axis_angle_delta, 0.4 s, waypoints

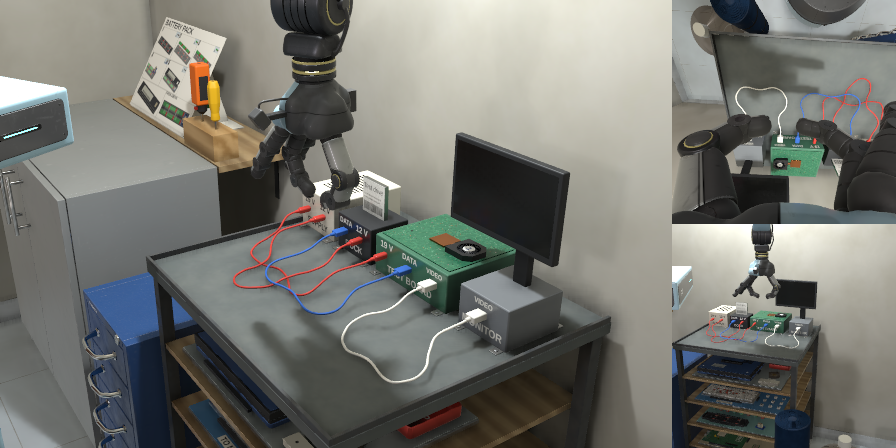R 459 410 249, 2 1 -100, -90 43 -1, 30, tips 0 -28 158, 30 125 156, 0 25 160, -30 125 157. Base. Camera 1010 -476 676, -46 79 -41, 86 51 0

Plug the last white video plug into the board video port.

position: -0.1 -0.2 0.2; rotation: -0.79 0.61 -0.05 0.7; gripper: 3.0; thumb: 0.0 0.0 0.0; index: 0.0 0.1 -0.1; middle: 0.0 0.0 0.0; ring: 0.0 0.0 0.0
base: 0.0 0.0 0.0
